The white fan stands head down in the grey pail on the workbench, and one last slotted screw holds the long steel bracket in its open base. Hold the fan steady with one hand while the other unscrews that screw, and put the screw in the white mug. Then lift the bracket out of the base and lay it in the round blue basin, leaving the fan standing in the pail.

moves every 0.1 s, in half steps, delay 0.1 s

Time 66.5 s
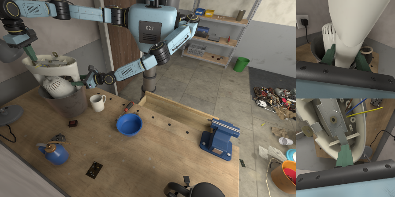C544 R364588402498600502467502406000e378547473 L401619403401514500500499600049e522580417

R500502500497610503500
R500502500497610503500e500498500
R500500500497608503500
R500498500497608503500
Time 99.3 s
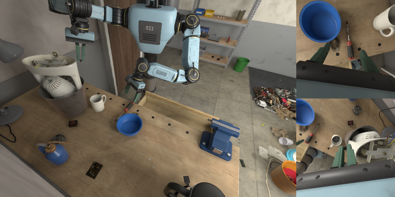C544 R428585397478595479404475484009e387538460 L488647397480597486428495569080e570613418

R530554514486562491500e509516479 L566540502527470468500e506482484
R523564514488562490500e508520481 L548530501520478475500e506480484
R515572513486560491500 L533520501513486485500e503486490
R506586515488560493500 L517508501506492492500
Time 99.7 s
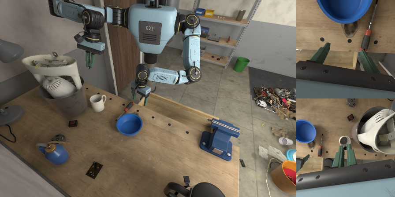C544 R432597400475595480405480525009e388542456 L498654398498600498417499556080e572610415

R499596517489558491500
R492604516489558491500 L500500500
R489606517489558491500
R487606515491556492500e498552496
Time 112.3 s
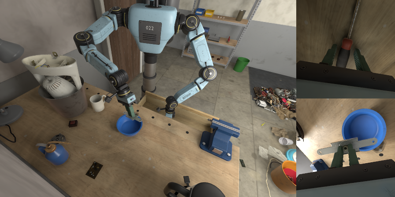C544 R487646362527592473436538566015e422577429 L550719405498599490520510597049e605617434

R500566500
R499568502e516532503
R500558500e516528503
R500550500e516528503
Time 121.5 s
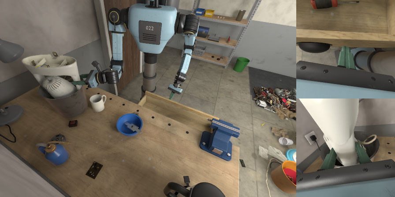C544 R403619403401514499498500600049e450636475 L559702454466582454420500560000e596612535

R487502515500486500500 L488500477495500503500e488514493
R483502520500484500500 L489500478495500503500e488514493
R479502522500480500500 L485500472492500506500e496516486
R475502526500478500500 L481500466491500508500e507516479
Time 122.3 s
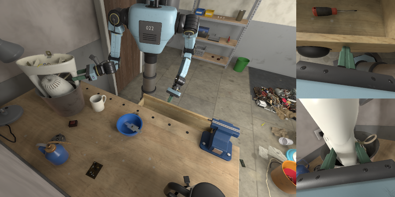C544 R395619413407514465465500594049e435638504 L552703440458571444420500560000e598620525

R461502538500470500500 L469500446483500512500
R459502536499470502500 L471498447483500512500
R458502535499472502500 L471498447485500511500
R458502535500472500500e432430597 L472500446485500511500
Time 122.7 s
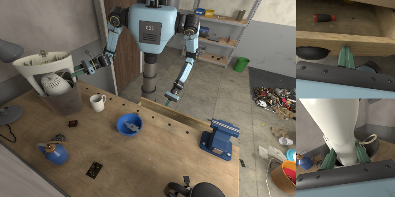C544 R387618421420514442442500581049e420629527 L546703428452560436420500559000e603625514

R456502534500472500500e438420591 L471500445485500511500
R456502531500472500500 L471500447485500511500
R457502530500472500500 L472500449487500510500
R459502528500474500500 L472500449487502510500
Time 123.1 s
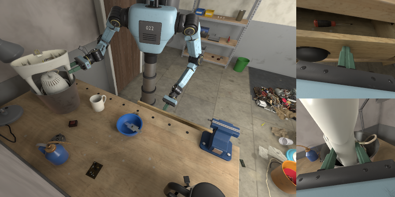C544 R379618427436514424423500564049e408610546 L540703417448548429419500559000e606629498

R463502526502478501500 L474500447487502510500
R467502522502482501500 L474500447487500510500
R472502518502486501500 L477500452490500510500
R476504516502488501500 L479500457491500508500
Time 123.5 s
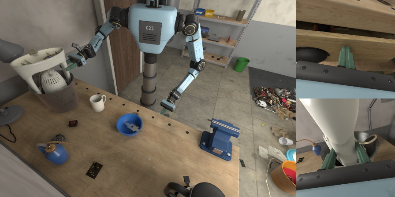C544 R372618432452514413412501548049e407600554 L535702406445536425420500559000e605632483

R483504512502492501500 L481500463493500505500
R487504510502496501500 L484500466495500503500
L483500468496500502500
L483500468
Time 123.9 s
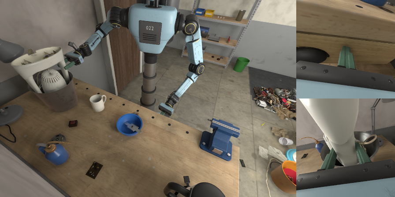C544 R369618434459513410409501541049e408598556 L531702398443530424420500560000e601634476

L483500468499500502500
L484500469497500503500
L486500473
L489500478
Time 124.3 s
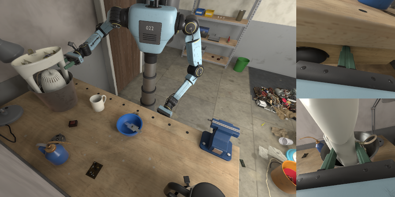C544 R369618434459513410409501541049e408598556 L527702391443528423420500560000e598635470

L493500486
hold
hold
hold
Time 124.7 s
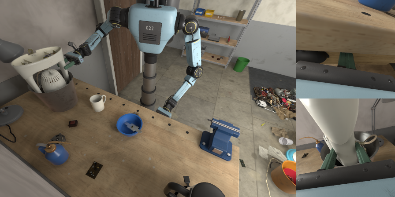C544 R369618434459513410409501541049e408598556 L526702389443528423420499560000e597635469

R500500500500500500500
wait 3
R500500500500500500531
L497502495
L495502491
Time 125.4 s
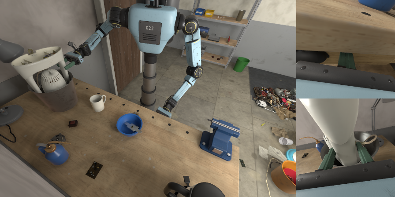C544 R369618434459513410409501541071e408598556 L526702389443528423420500560000e597635469

L493502489
L493502489
L495500488
L495500488
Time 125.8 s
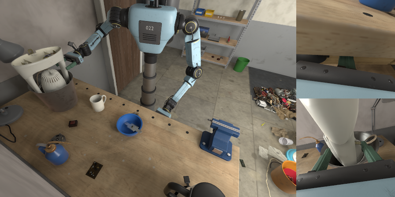C544 R369618434459513410409501541080e408598556 L525703387443528423420500560000e595635467

L500500500
hold
hold
hold
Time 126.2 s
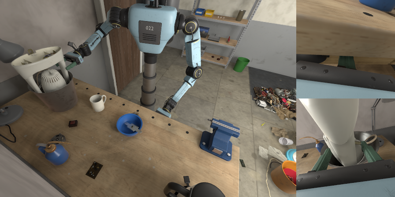C544 R369618434459513410409501541080e408598556 L525703387443528423420499559000e596635467

hold
hold
R507498516 L508496515500500500540
R516494537 L516492534
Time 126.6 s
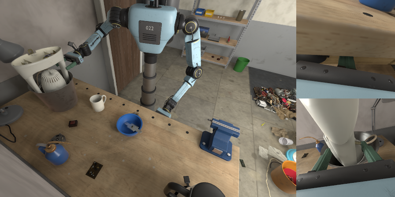C544 R369618435459514410409501541080e409598557 L526702388443528423420499560000e596635468

R527490559 L530488558
R530490567 L540486574
R527490559 L540484580
R519494539 L537484575
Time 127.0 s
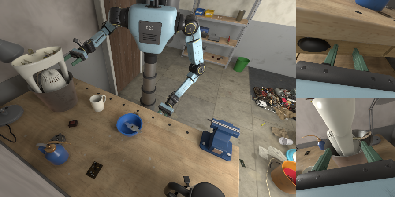C544 R375616448459514410409501541080e423595567 L533699403443529423420500560040e606632480

R507498519 L528488557
R501500506 L519492537
L509496518
hold
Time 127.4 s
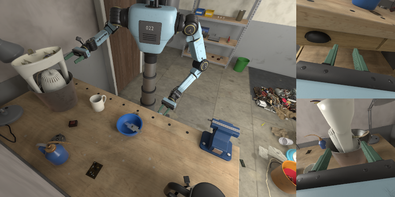C544 R376616451459513410409501541080e426595569 L538697411443528423420500560040e611629486

hold
hold
L499500502
hold
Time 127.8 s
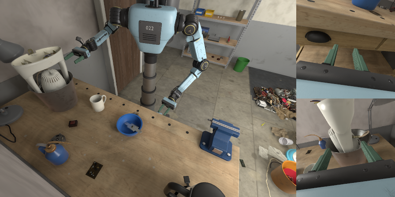C544 R376616451459513410409501541080e426595569 L538697411443528423420500560040e611629486

hold
hold
hold
hold
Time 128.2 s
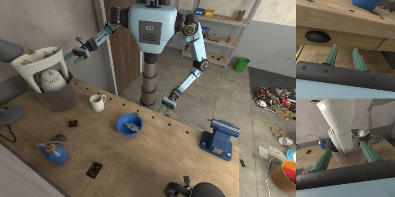C544 R376616451459513410409501541080e426595569 L538697412443528423420500560040e611629486

done
